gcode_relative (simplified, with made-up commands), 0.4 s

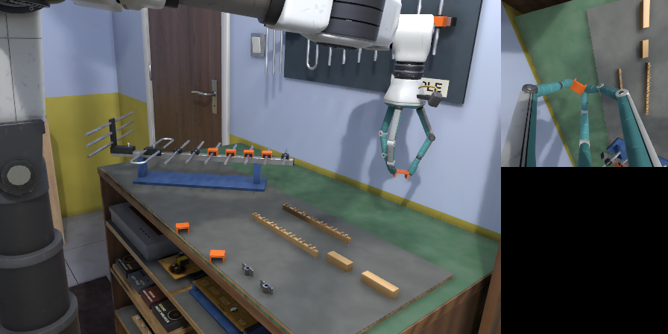R 722 -263 162, 0 0 -100, -72 70 0, 18, tips 0 -33 201, 4 4 199, -6 4 199. Base. Camera -79 -755 453, 58 75 -32, 79 -61 2

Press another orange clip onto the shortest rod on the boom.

G91 G1 X-0.3 Y0.6 Z0.5 A0.0 B0.0 C0.0 S16.3
M100 (base) -3.2 58.6 0.0
